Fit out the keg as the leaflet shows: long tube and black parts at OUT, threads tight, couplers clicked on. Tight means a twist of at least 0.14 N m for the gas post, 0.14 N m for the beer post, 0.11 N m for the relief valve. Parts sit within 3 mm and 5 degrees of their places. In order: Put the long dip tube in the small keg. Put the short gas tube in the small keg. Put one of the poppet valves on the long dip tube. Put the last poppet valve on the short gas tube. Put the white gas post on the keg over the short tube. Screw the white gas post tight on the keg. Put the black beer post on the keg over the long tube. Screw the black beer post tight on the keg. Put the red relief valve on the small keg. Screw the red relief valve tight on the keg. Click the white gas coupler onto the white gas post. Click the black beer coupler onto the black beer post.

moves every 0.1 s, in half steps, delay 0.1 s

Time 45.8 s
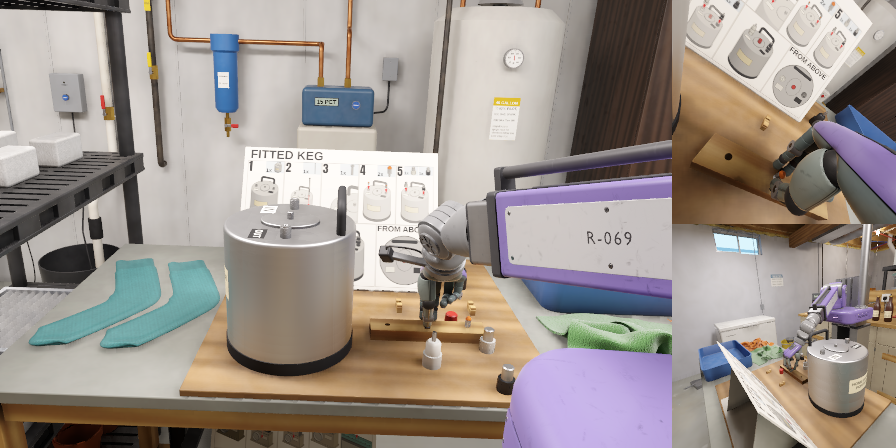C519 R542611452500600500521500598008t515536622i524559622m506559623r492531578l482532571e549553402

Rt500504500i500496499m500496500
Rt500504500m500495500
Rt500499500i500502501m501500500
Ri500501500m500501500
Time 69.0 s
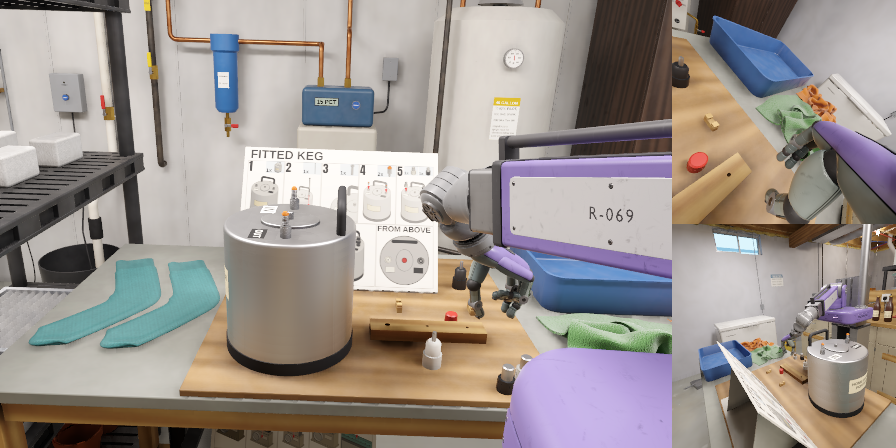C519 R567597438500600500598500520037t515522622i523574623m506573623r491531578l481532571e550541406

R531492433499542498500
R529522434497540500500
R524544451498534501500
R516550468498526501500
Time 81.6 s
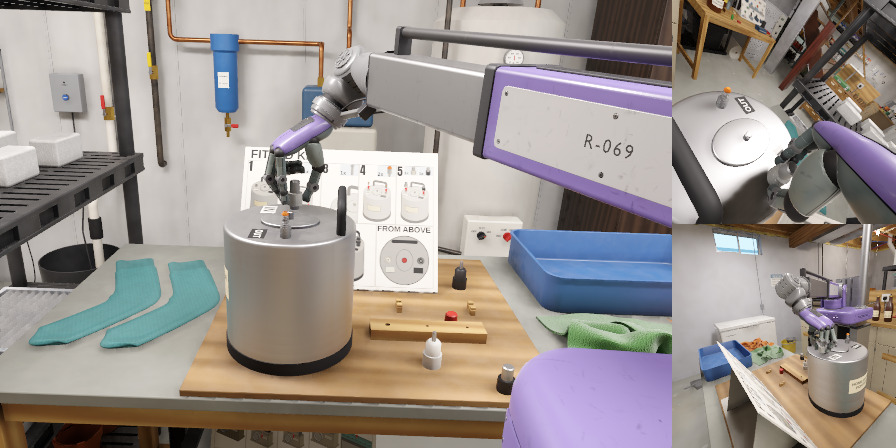C519 R483560462500600500405500469021t515529622i523565623m507565623r492531578l482532570e519511451

R503498498500504500500t500499500i500498500m500499500
R503498498500506500500t501506498i500496499m499497498r500500499l501500500
R503498498500518500500t501513495i499493498m499494497r500499496l501499497
R503498498500536500500t502518494i499490498m499491497l502499496
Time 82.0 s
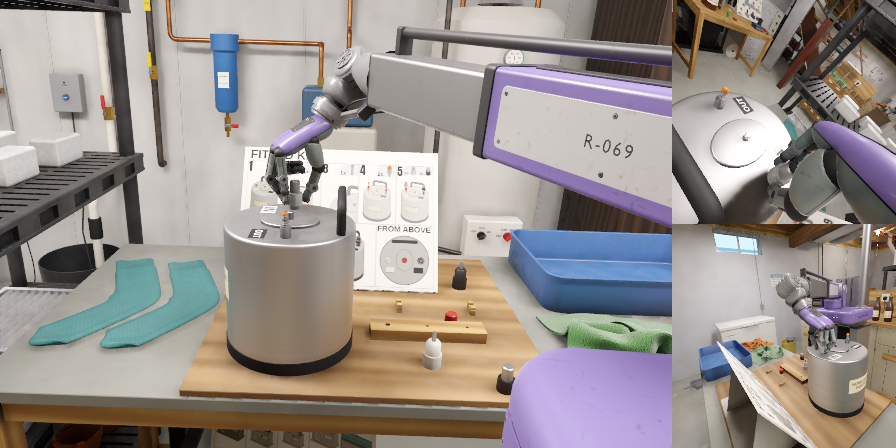C519 R483560462500600500403500474018t515530621i524563623m506563622r492531577l482532569e520511450

R503496498500570500500m500492497r500499496
R500496497500598500500t503515495i498490498r500499496l502500496
R502498496500614500500r500499496l501499496
R502498496503616500500r500499496l501499496
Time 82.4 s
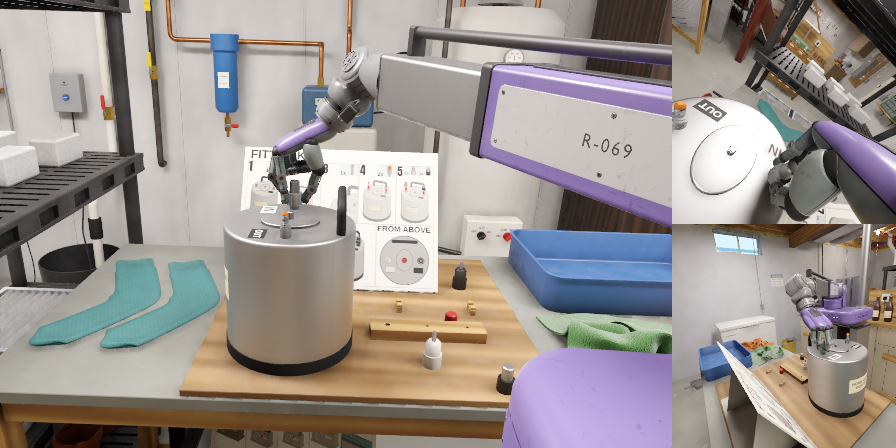C519 R483560462500600498405501533017t514531621i524562623m506563622r492530572l483531564e522511435

R503496498503616500500r500499496l501499496
R502496496502618499500r500499496
R500496497502618499500r500499496l501500498
R500496497503618498500r500499496l500501498
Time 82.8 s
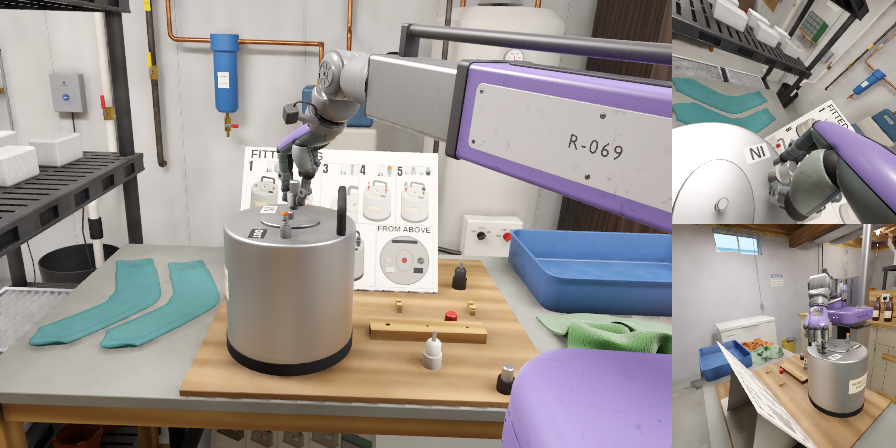C519 R483560462499600498457501590017t514531621i524562623m506563622r492528568l484530559e513511418

R502496499503618498500
R502496499502620499500
R502496499502620499500r500501498l500501499
R502496499500620497500
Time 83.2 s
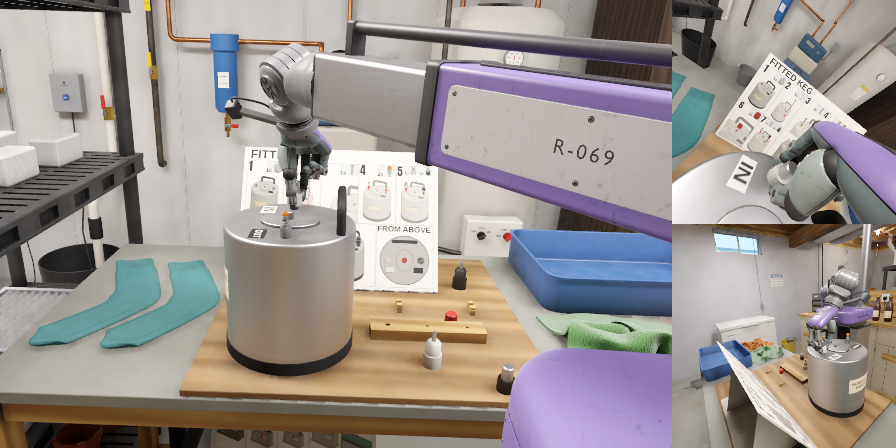C519 R483560462498600500535501594017t515530621i524562623m506562622r492528566l483531557e494511416

R502496499499618496500
R502496499499618498500t503516494r500501498
R502496499499620498500
R502496499498610497500
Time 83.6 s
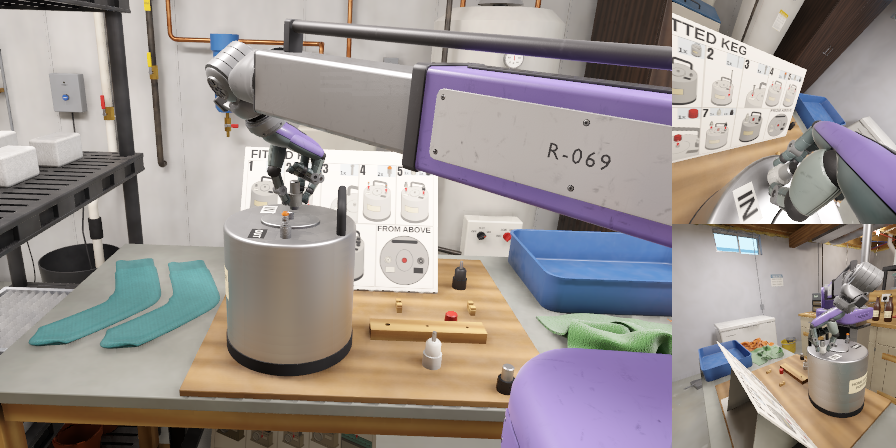C519 R483560462498600501592501540017t514530621i524562623m506562622r492529564l483531556e477511428

R502496499498574497500
hold
Rt505517494
hold
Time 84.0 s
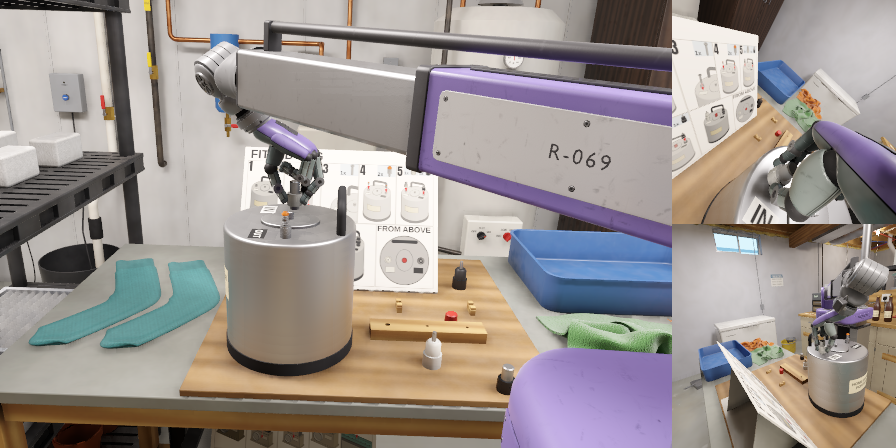C519 R483560462500600501600500508017t514530621i524561623m506562622r492529564l483531556e473511436

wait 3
R500494497
hold
hold
Rt503513496i499493498m500495498
Rt501504499i500498500m500498500
R502496499500492500500t500499500i500501500m500501500r500500499
R502496499500476500500r500500499
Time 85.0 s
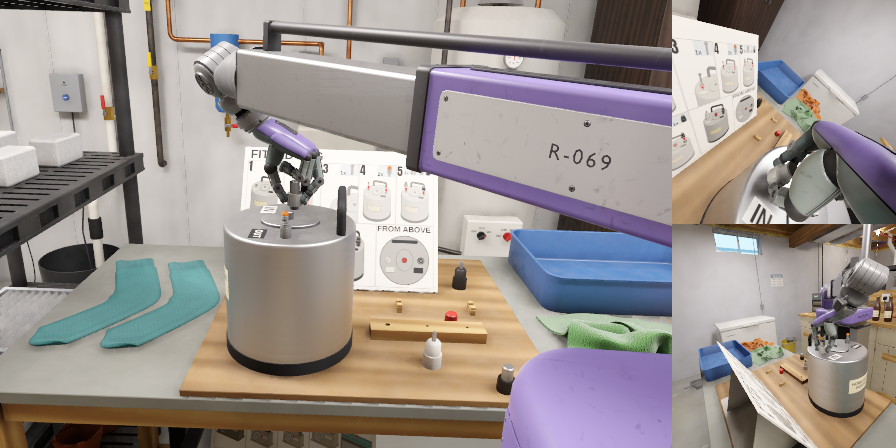C519 R483560462500600500600500509019t514529622i524562623m506563623r492529564l483531556e473511436

R503498498500440500500t500499500i499501500m500501499r499500500
R502498496501406502500r499500500
R502498496501384502500t500497500i500503500m500503500r501500500
R502498496501378502500i500503500m500503500r501500500
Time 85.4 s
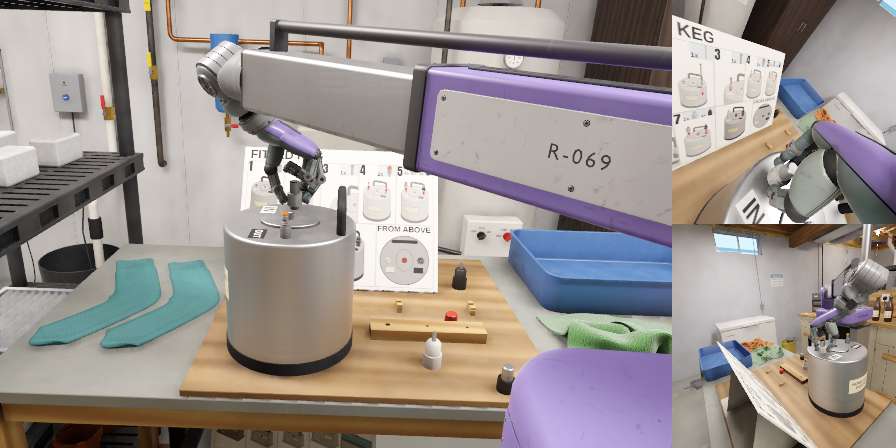C519 R483560462500600500585500552022t515528622i523565623m506565622r492529564l483531556e481511424

R503498498503380500500t500498500i500503500
R503498498501380502500t501500500i500503500m500501500r499500503l500499504
R503498498501378502500t500501500m500501500r499501506l499500505
R504498499501378502500l499500506
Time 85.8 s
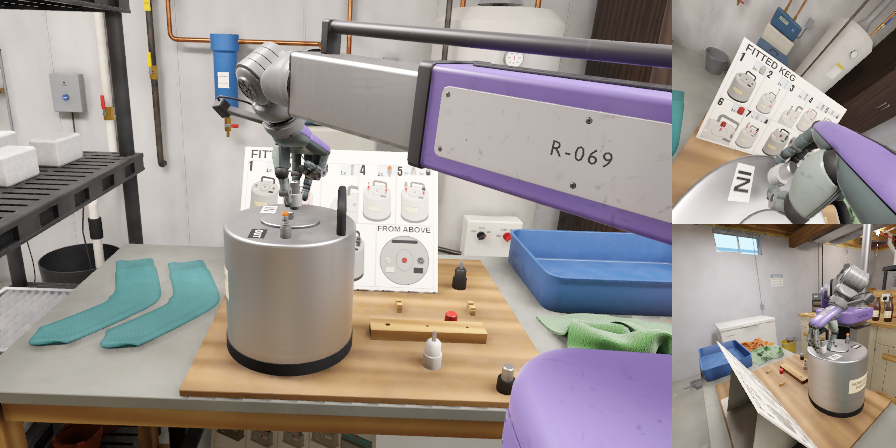C519 R482560462500600499520501598027t515526622i524568623m506567622r493529567l483531558e500511415

R504498499502378503500m500501501l500500506
R503498500501380504500r499501507l500501509
R503498500500380503500r499501503l500500505
R503496500500380503500r499501503l500501504
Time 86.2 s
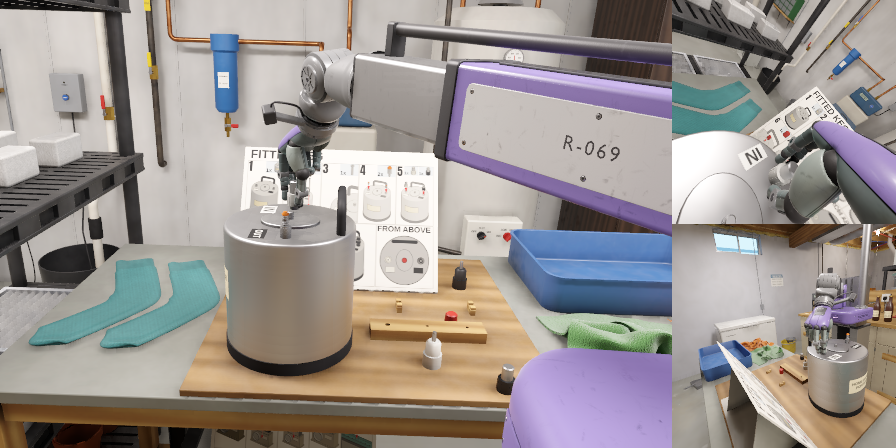C519 R482560462501600499441501581028t515526622i524569623m506569623r492531575l482531567e517511422

R503496500500378503500r500501502l500501502
R503496500498378504500
R503498500497378502500r500500502l501501502
R503498500497386502500
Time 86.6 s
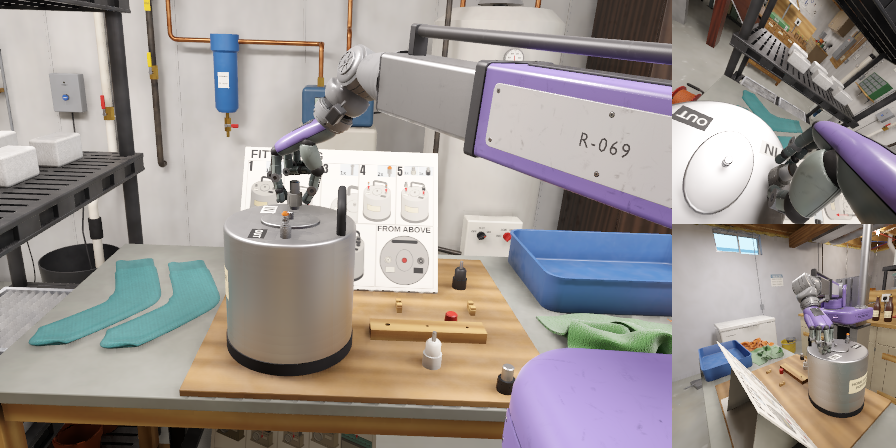C519 R482560462501600501401501513028t515526622i524569623m506569623r491532577l481532569e521511442

R503498500497424502500
R503498498497468502500
R503498498
hold
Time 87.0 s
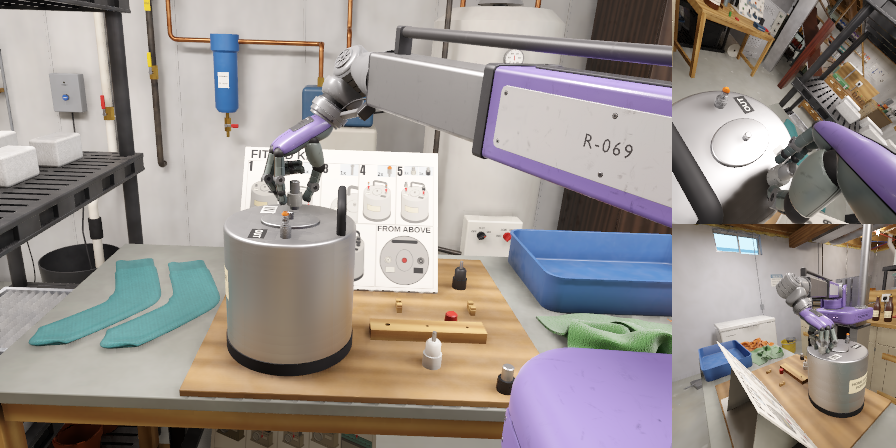C519 R483560462500600500405500470028t515526622i524569623m506569623r491532579l482532570e519511451

hold
hold
Rt500501501i500495500m500497500
Rt500504500i500492499m500494499
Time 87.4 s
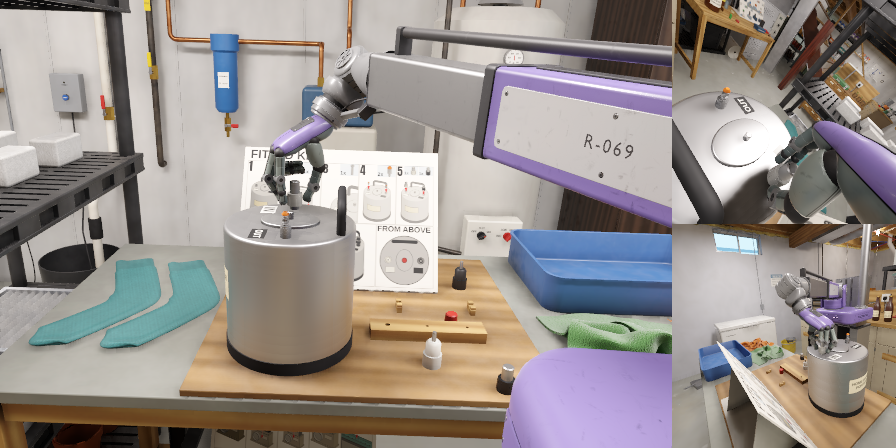C519 R483560462500600499405500470027t515527622i524568623m506568623r491532579l482532570e519511451

Rt500505500i500492499m500494500
R503498498500502500500t500505500i500496500m500495500
R503496498500504500500t501504499i499498500m500499499r500500499
R503498498500508500500t501511497i499495499m500496498r500499496l501500498
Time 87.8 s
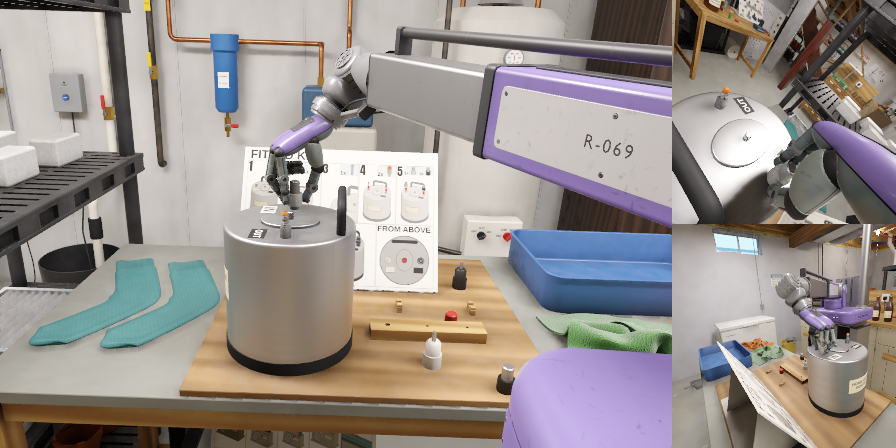C519 R483560462500600499404500471020t515529623i524564623m506564623r491532579l482532570e519511451

R503498498500518500500t502517494i499492498m500492496l501499496
R502498499500536500500t502518493i499490497m499491496r500499496l502499496
R500496497500568500500t503518493i498489497m499489496r500499496l502499496
R502496496500596500500r500499496l501499496
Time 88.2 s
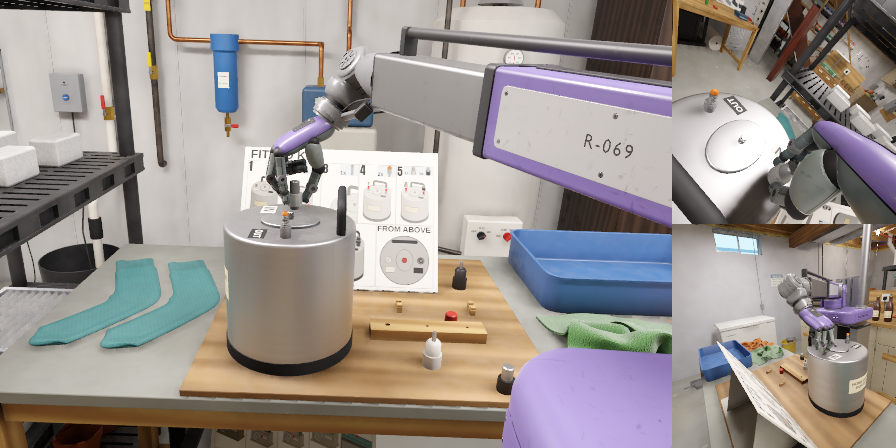C519 R483560462500600499400500495017t514531622i524563623m506563622r492530574l483531565e521511445

R502496496503614500500m500492497r500499496l501499496
R502496496503618500500m500491497r500499496l501499496
R502496496503618500500r500499496l501500497
R500496497502618499500t503517494r500499496
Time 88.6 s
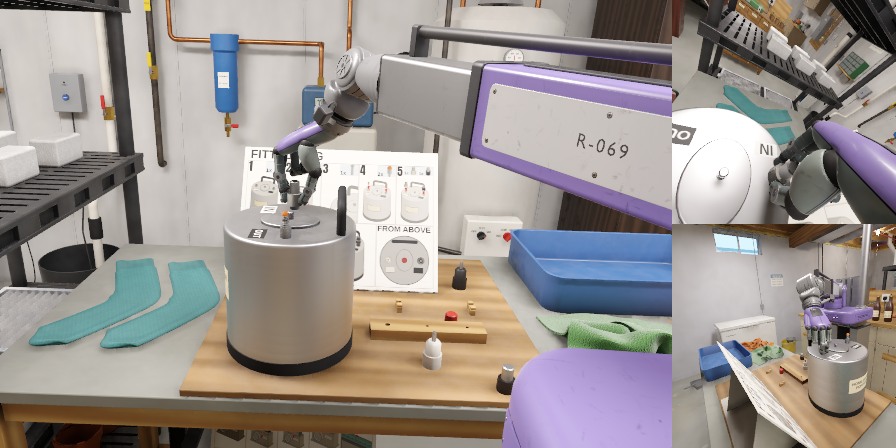C519 R483560462500600499426501568017t514532621i524563623m506563623r492529570l484530560e519511425

R500496497502616499500r500499496l500501498
R500496497502618499500
R502496499503618498500r500500496l500501499
R502496499502620496500
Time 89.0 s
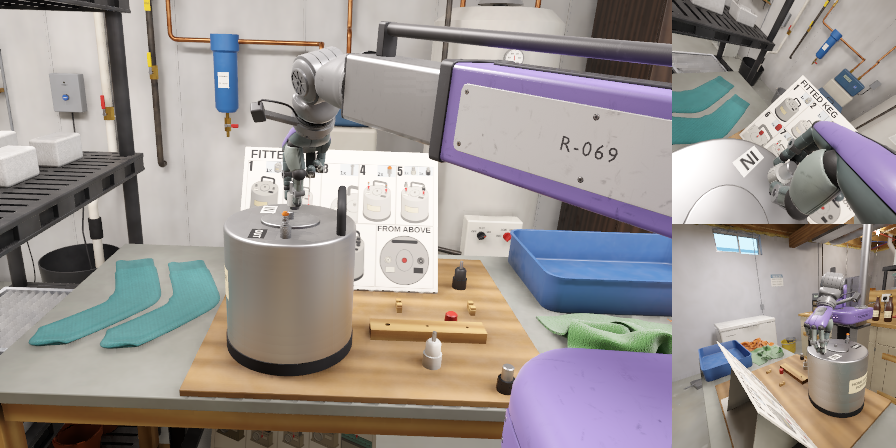C519 R483560462499600499496501600017t514531622i524563623m506563623r492528566l483531557e504511415

R502496499500620497500
R502496499500620497500
R502496499500618497500t504517494m500491496r500500497
R502496499500618497500
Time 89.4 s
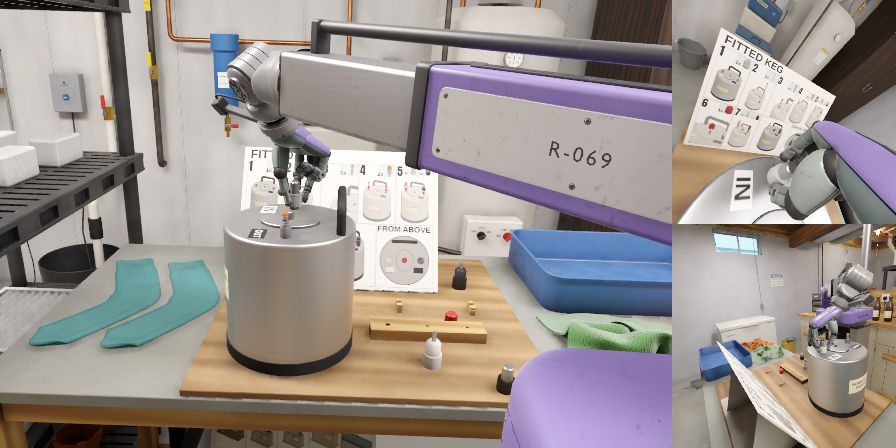C519 R483560462499600501569500572017t514531622i524563623m506562623r492528565l483531557e484511420

R502496499499618498500
R502496499499612498500
R502496499496574498500
R502496499496532498500
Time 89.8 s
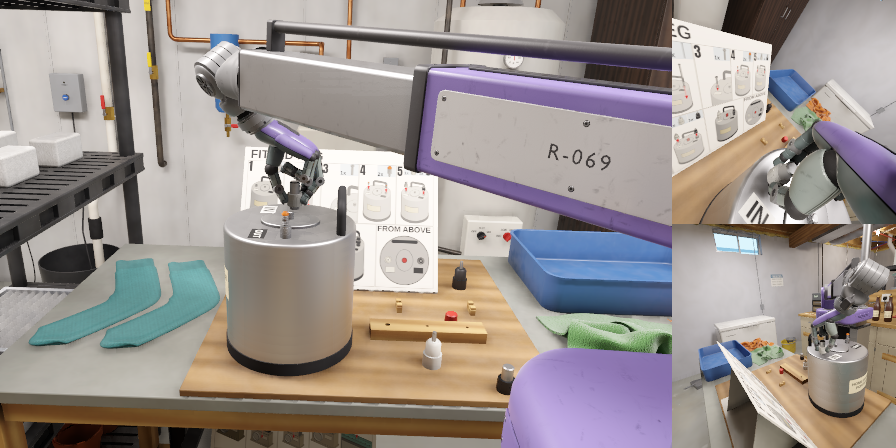C519 R483560462500600502600500510017t515531622i524562623m506562623r492528564l483531557e473511436

R502496499497506500500
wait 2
Rt501509497i499495499m500496498r500500499l501500500
R503496498500498500500t500499500i500499500m500499500r500499500l501500500
R503496498500490500500i500501500m500501500r499500500l500500501
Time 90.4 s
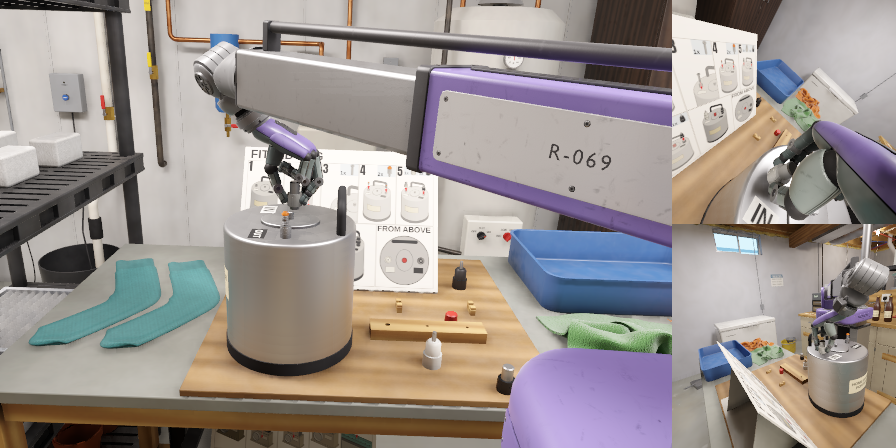C519 R483560462500600500600500507018t514530622i524563623m506563623r492528564l483531556e472511437

R502498499500476500500r500501500l500500501
R502498499500440500500t500500499i500501500m500501500r500501500
R502498499500406500500i500501500m500501500r500500499
R502498496501384502500t500497500i500504500m500504500
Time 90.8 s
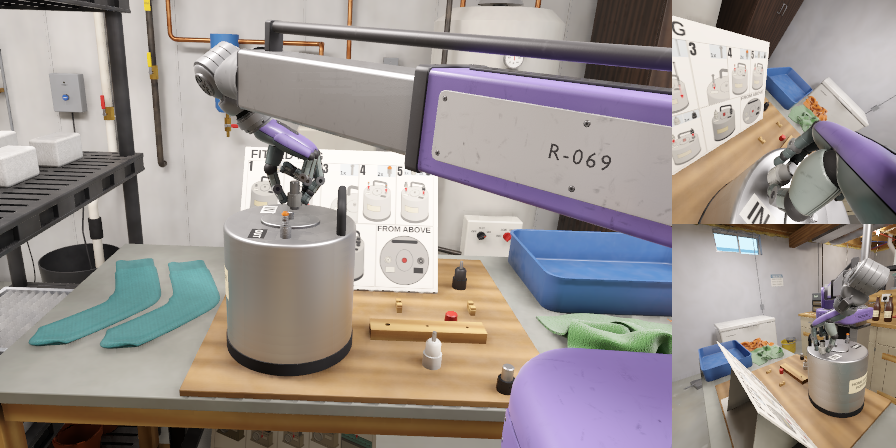C519 R483560462500600500594500534022t515528622i524564623m506564623r492529565l483531557e477511428

R502498496501378502500i500503500
R503498498501378502500m500502500
R503498498501378502500i500501500m500501500r500501505l500500506
R503498498501380502500m500501500r500501506l500500505
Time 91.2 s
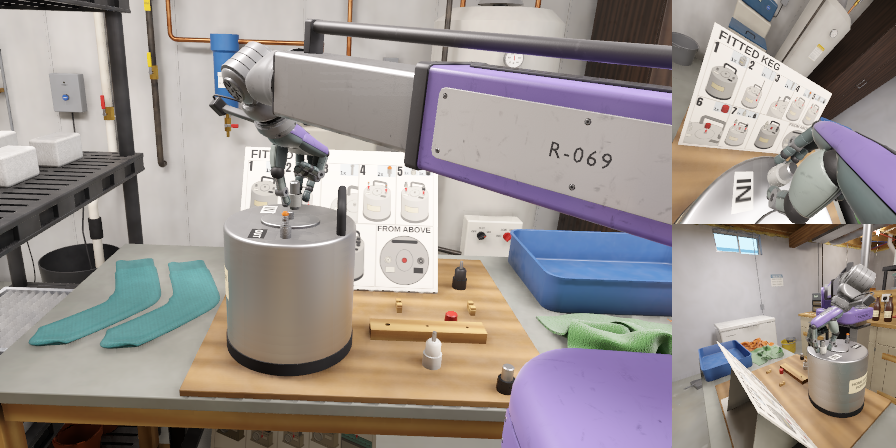C519 R482560462500600499540501592027t515526622i524567623m506568623r492528565l483531557e494511416

R503498498502380503500i500501500l499501509
R503496498502380503500t500501500r499501503l500500504
R504496499501378504500r499501503l500500505
R503496500500378503500r499501503l500500505
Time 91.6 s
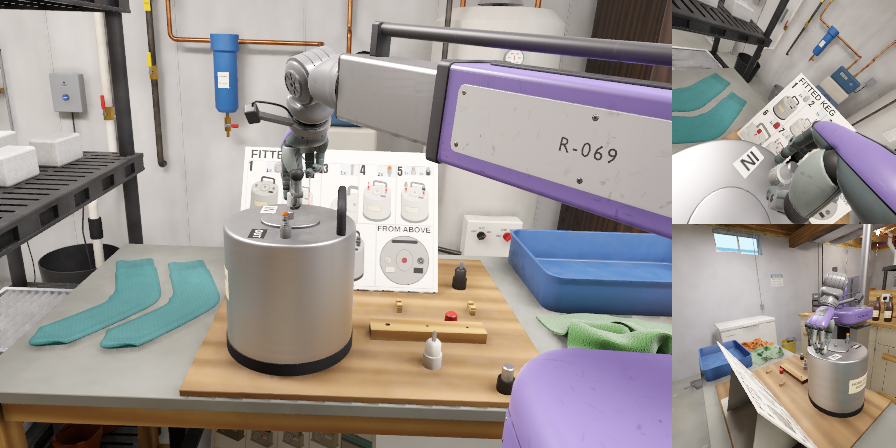C519 R482560461501600499460501592028t515526622i524568623m506569623r492530572l482531565e513511418

R504498502500380503500r500501503l500501505
R503498500500380503500r500501503l500501502
R503498500498378504500l500501502
R502496499498376504500r500500501
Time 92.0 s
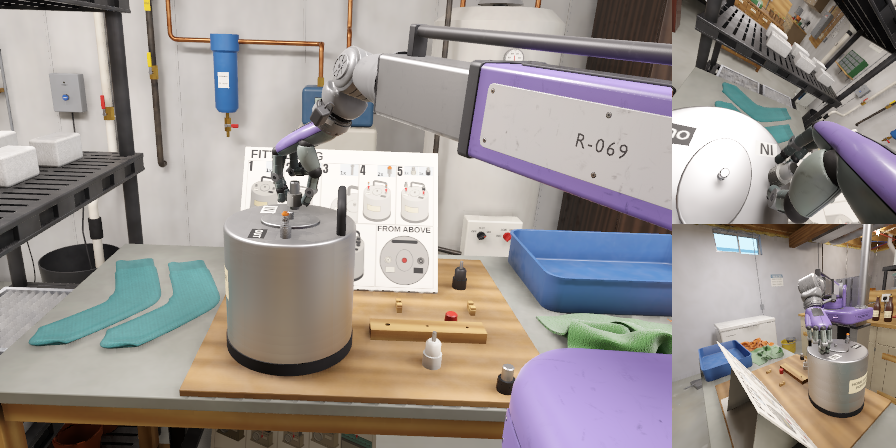C519 R483560462502600501406501533028t515526622i524568623m506569623r491531577l482532569e522511436

R502496499497386502500
R503496500497424502500
R503498500497466502500
hold
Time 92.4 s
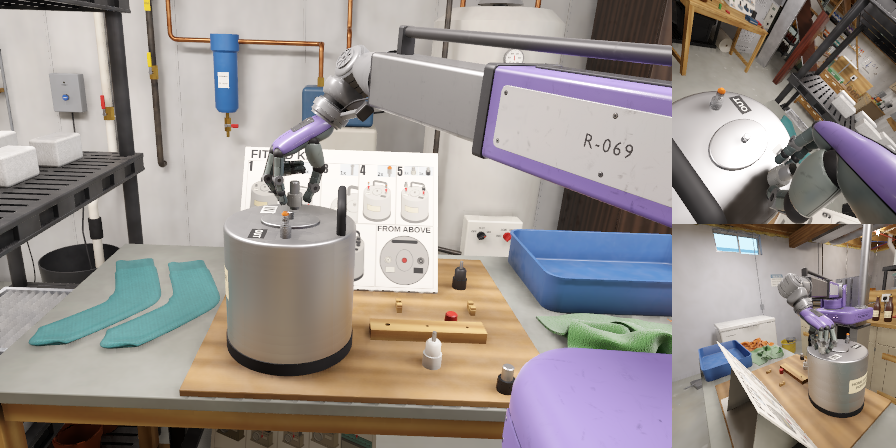C519 R483560462500600500404500470028t515526622i524568623m506569623r491531578l481532570e519511451

hold
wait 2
Rt500502500i499499500m500498500
R500498497500502500500t500505500i499495500m500495500
Rm500495500
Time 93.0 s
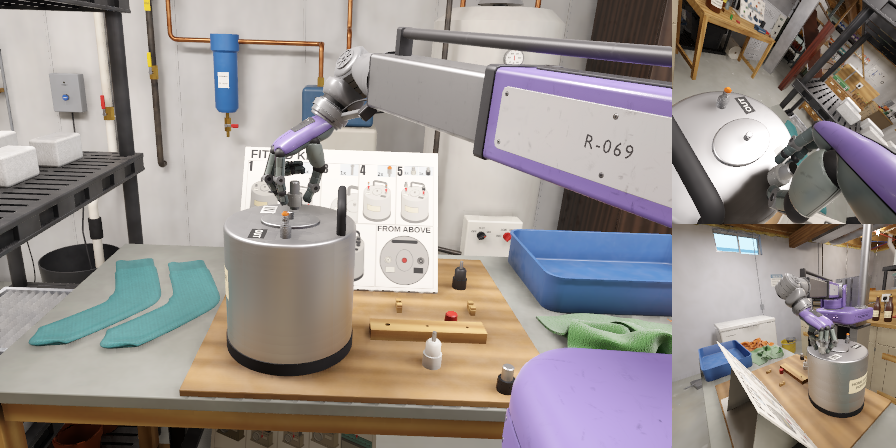C519 R483560462500600500405500469026t515527622i524568623m506568623r491531578l481532570e519511451

Rt500505500i500495500m500495500
R502496499500502500500t500499500i500495499m500495500
R502498499500508500500t501505499i500498500m500498499
R502498499500520500500t502513496i499495499m500495497r500499497l501500498
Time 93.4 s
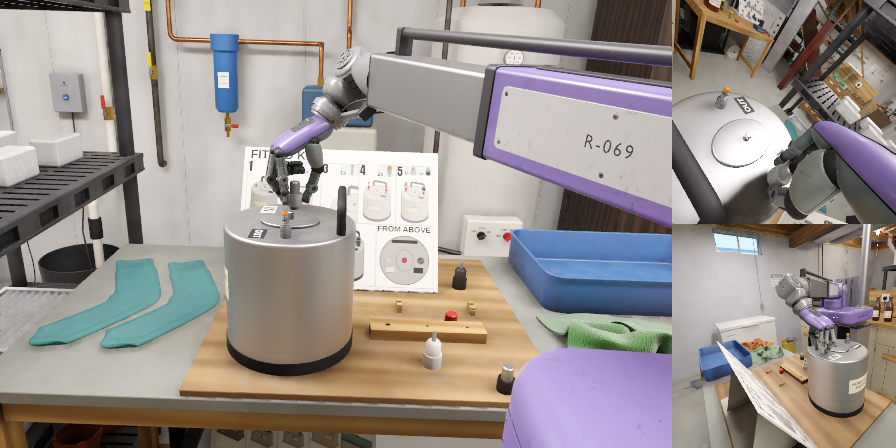C519 R482560462500600499404500471020t515528623i524563623m506563624r491531578l481532570e519511451

R503498498500536500500t502520493i499492498m500493496r500499496l502499496
R503498498500568500500i499491498m499491497r500499496
R502498496500598500500t502519493i498490498m499491497r500499496l502500496
R502496496502614499500r500499496l502500496
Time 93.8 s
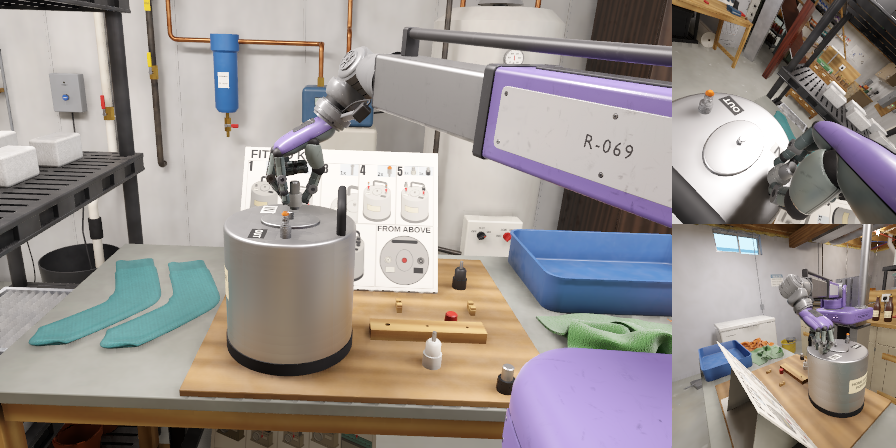C519 R483560462500600499400500504017t515531622i524563623m506563623r492530574l483531566e522511440

R500496497502616499500r500499496l501500496
R500498497503618500500r500499496l501499496
R502498496503618500500t503518493i499491498m500491496r500499496l500499496
R502496496503618500500r500499496l500500497
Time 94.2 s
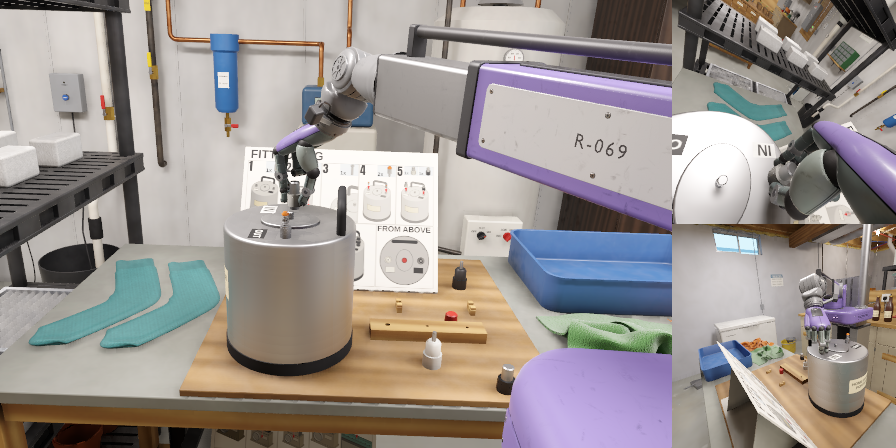C519 R483561462500600499433501574017t514531622i523562623m506563623r492529570l484530561e516512421

R500496497502618499500r500499496
R500496497502618499500
R502496499500618497500r500500497l500501499
R502496499500618497500
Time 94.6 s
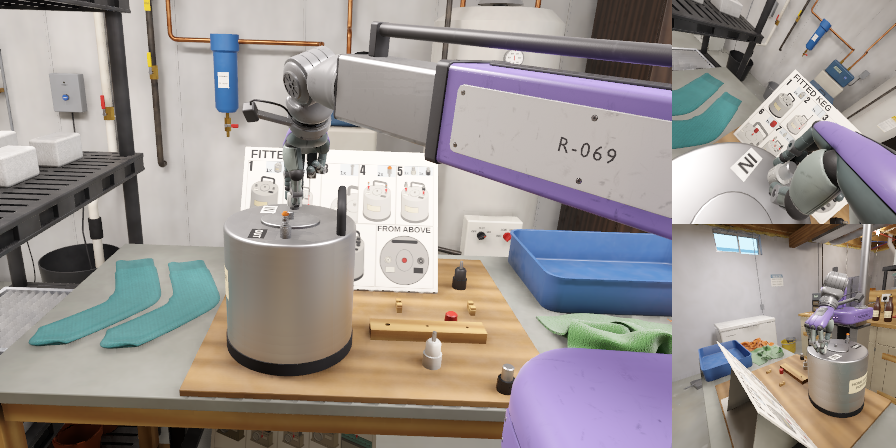C519 R483560462498600499506501600017t514531622i524562623m506563623r492528566l483531558e499511415

R502496499500618497500
R500496497500620497500t504518494r500501498l501500500
R500496497500620497500
R502496499498618497500
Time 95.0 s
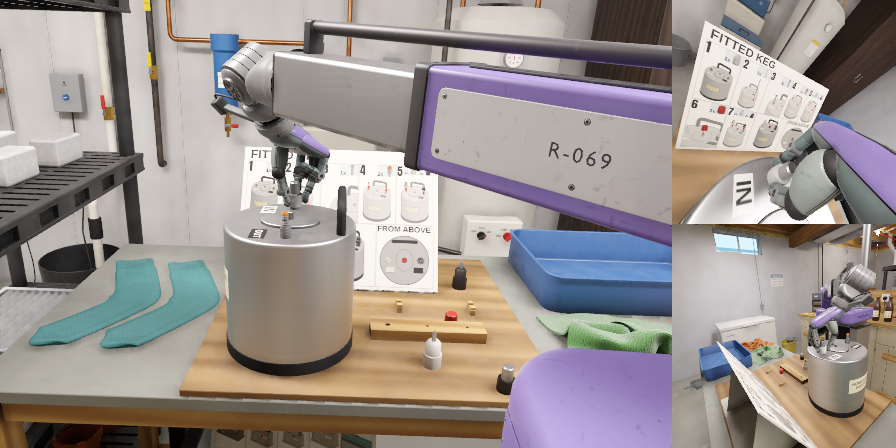C519 R483561462498600501576501565017t515531622i524562623m506563623r492528565l483531556e480511424

R502496499498610497500
R502496499498574497500
hold
hold
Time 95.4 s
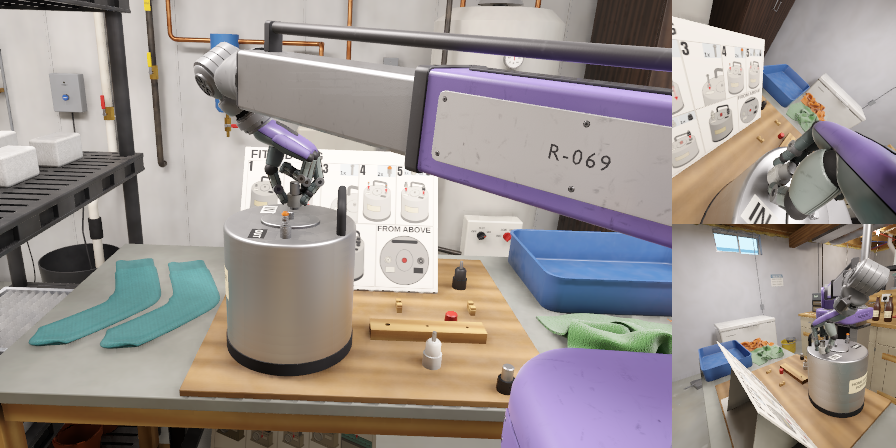C519 R483561462500600501600500508017t515530622i524562623m506562622r492529564l483531556e472511437

hold
Rt501510497i499495499m500496499
R502496499500498500500t499500500i500499500m500501500r500499500
R502496499500492500500t500499500i500501500r500499500
R500498497500476500500i500501500r500501500
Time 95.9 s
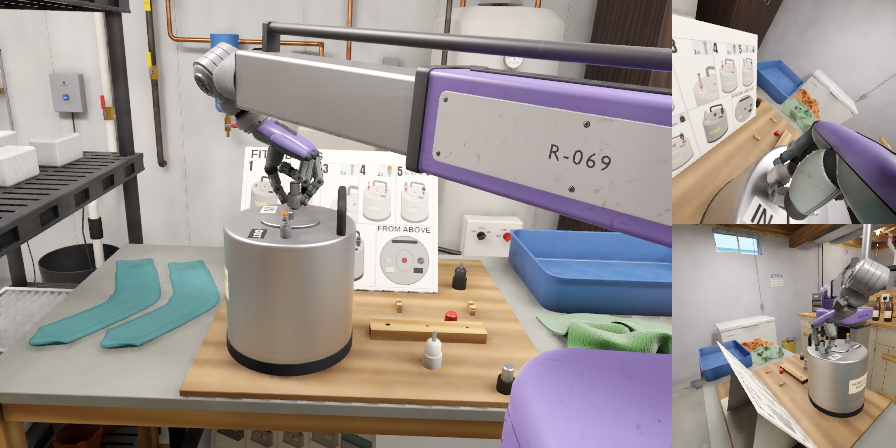C519 R483560462501600501600499509020t515529622i524563623m506564623r492528565l483531556e472511436

R500498497500440503500t500500499i500501500m500501499r500501499
R502498496500406503500t500499500i500501500m500501500
R503498498501386502500t500496500i500506500m500505500r499500500l500500501
R503498498502380499500i499507499m500505500r499501505l499500502
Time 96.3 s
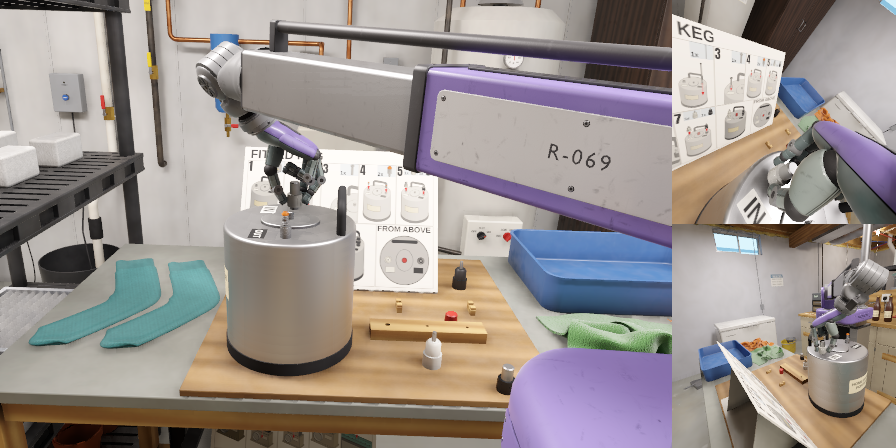C519 R483561462499600500586501551023t515528622i524565623m506565622r493529565l483531557e480511424

R503498498503378500500t500499500i499504499m500503500r499501506l499500508
R503496498501378502500i500501500l499501510
R503498498501378502500i500499500r500501508l500501506
R503498498501378502500r500501506
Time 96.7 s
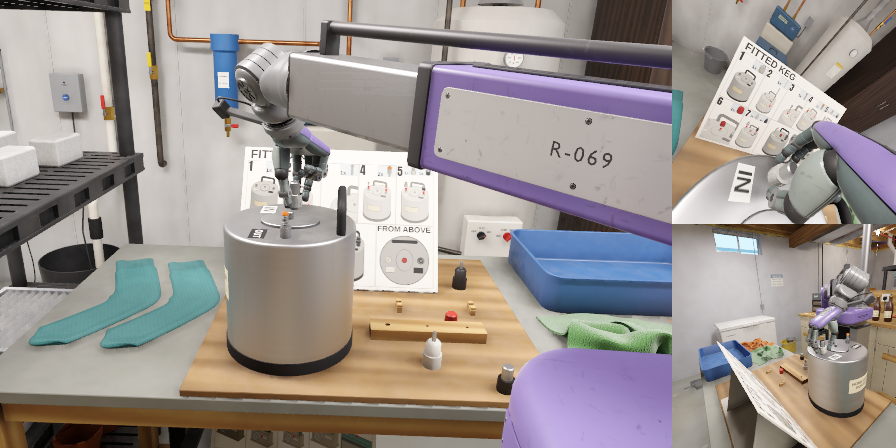C519 R482560462500600499521501598029t515526622i524570623m506569622r492530572l482531565e499511415

R503498498502378503500i500499500r500501503l500501502
R503496500501380504500r500501502l500500505
R504498502501380504500
R504498502500378503500l500500503
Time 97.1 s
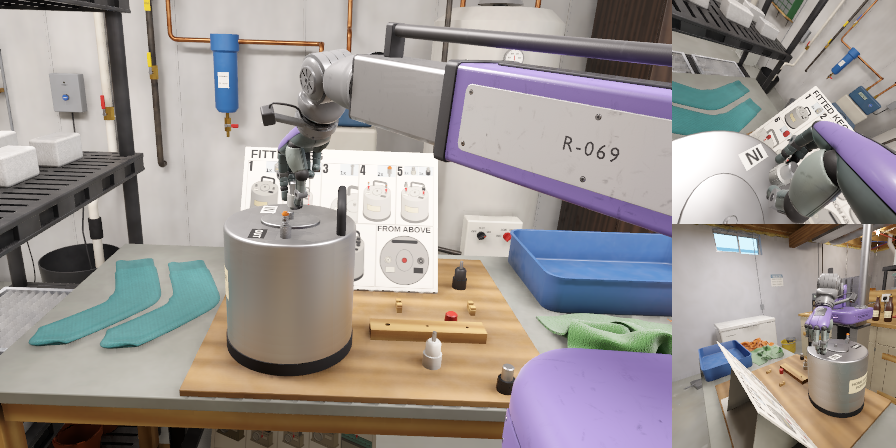C519 R482561461501600500442501581028t515526622i524569623m506569622r492531577l482532569e517511422

R503498500498378504500
R503496500498378504500
R503496500498380504500
R503496500497386502500
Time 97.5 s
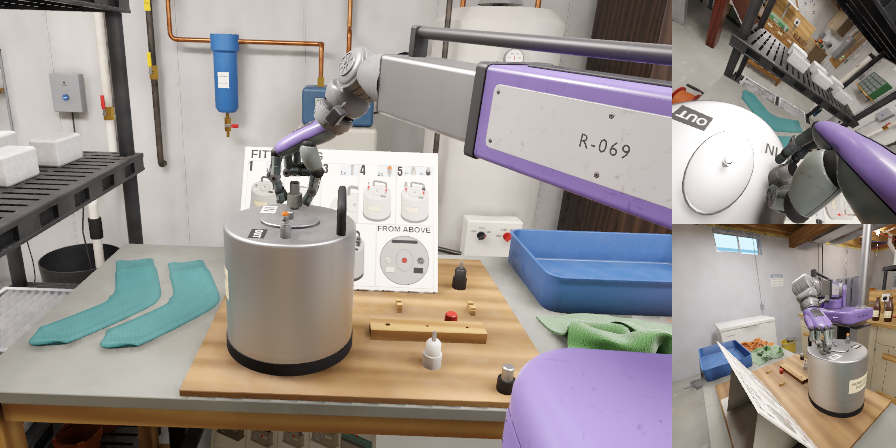C519 R483561462501600501401501513028t515526622i524569623m506569622r492531578l482532570e522511442

R502498499497424502500
R502498499498466501500
hold
hold
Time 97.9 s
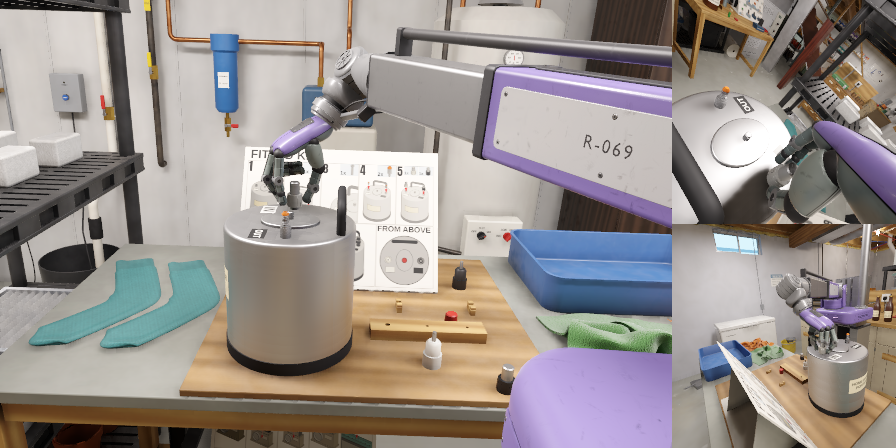C519 R482561462500600500405500469028t515526622i524569623m506569622r492531578l482532570e519511451

hold
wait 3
R503500498
hold
R502498499
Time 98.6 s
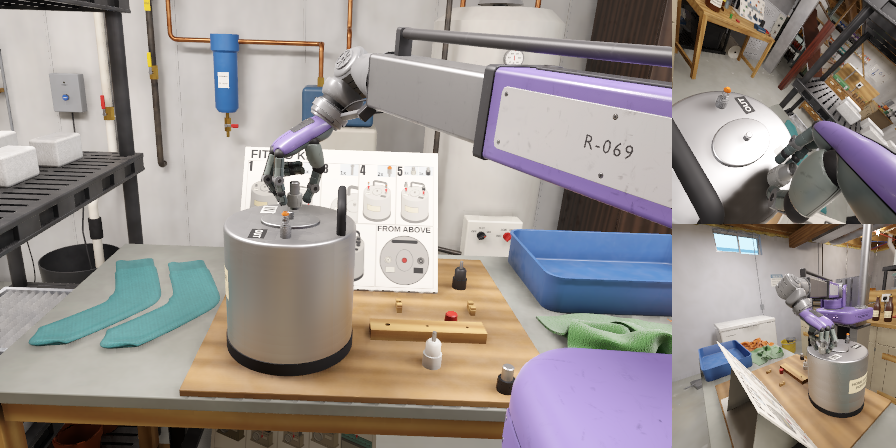C519 R483561462500600500405500470028t515526622i524569623m506569622r492531578l482532570e519512451

hold
hold
Rt500504500i500498500m501498500
Rt500505500i500496500m501496500
Rt500505500m500496500
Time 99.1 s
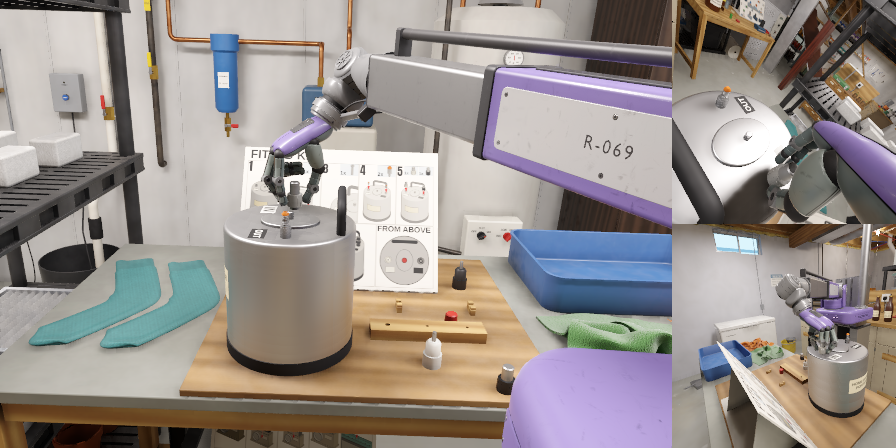C519 R482561462500600500405500470024t515528622i524567623m507567623r492531578l482532570e519512451

R503498498500502500500t500500499i500496500m500496500
R502498496500504500500t500499500i500496500m500496501
R500498497500508500500i500496500m500496501
R502498499500518500500i500495499m500501500
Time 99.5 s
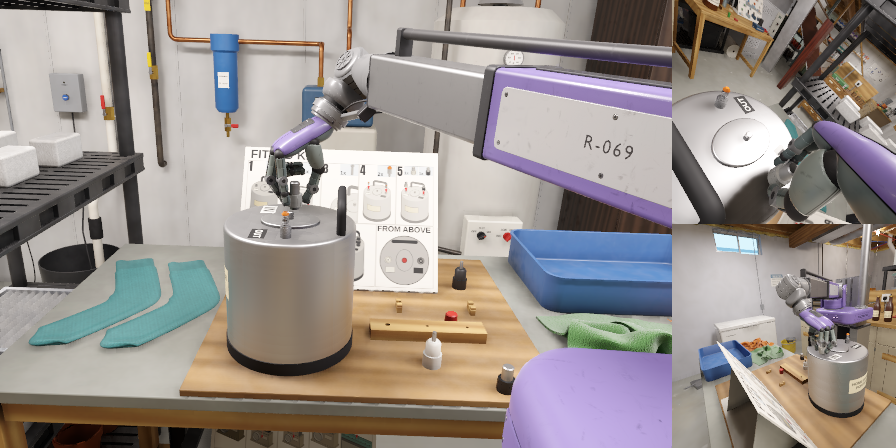C519 R482561462500600500404500472021t515528622i524563623m506563624r492531578l482532570e519512450

R503498498500536500500t500503499i500499500m500498499
R503498498500568500500t501509498i499497500m500494498r500499498l501500499
R503498498500596500500t501512497i499495499m500493498r500499496l501499496
R503496498500612500500t502512496i499494498m499492497l502499496
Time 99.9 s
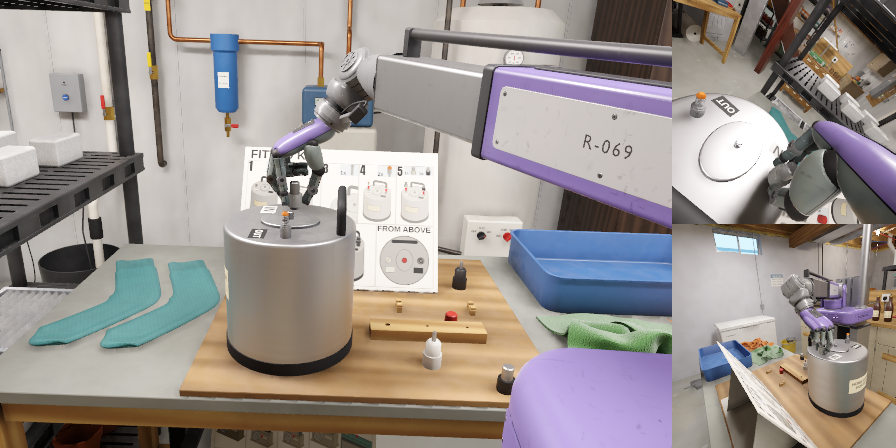C519 R483561462500600499401500513018t515530622i524562623m507563623r492531577l482532568e522512440

R502496496503618500500t502513495i499493498m499491496r500499496l502499496
R502498496503620500500t502514495i498492498m499490496r500499496l501500496
R502496496503618500500t502516495i498491498m500489496r500499496l501499496
R500496497502618499500i498490498r500499496l501499496
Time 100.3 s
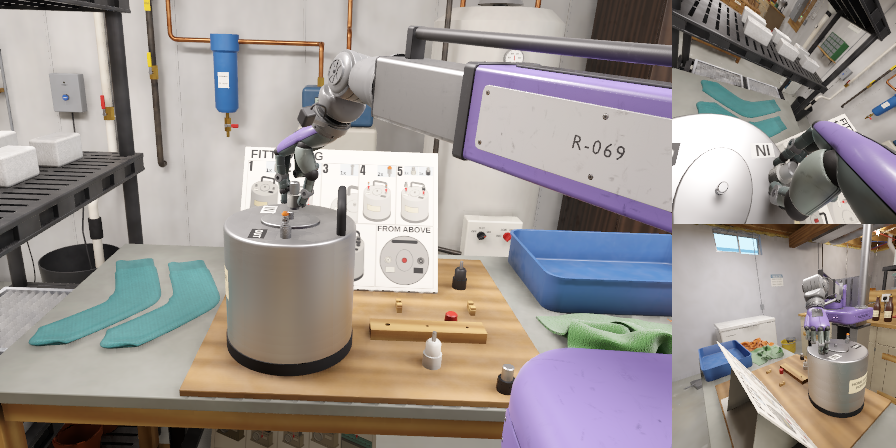C519 R483561462499600499441501580017t515531621i524563623m506563623r492530572l484531563e516512421

R500496497502618499500r500499496l501500496
R500496497502620499500m499488495r500499496
R502496496500618497500t502516494r500499496
R502496496500618497500m499489495r500499496l500500498
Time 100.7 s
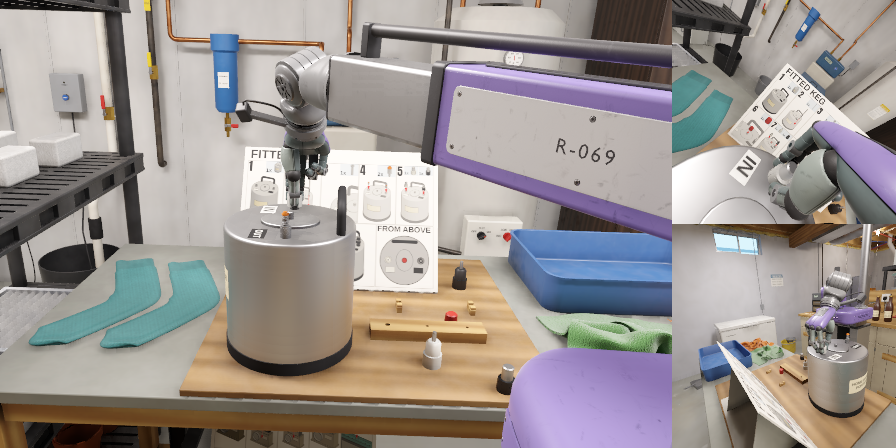C519 R483561462498600499517501599017t515530622i524562623m506563623r492528568l484530559e499512415

R502496496500618497500
R502496496500618497500
R500496497499620496500r500501498l500501500
R500496497498620497500
